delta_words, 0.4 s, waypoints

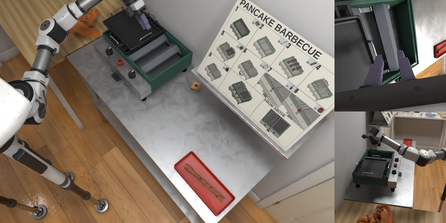R -98 877 923, 45 82 -36, 53 -57 -63, 27. Base. Camera 1133, 0 88 47, 100 0 0

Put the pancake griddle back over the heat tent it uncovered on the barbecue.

R left 28 down 27 away 29 tipnear 14 cw 4 tipright 6 close 1 B500500500
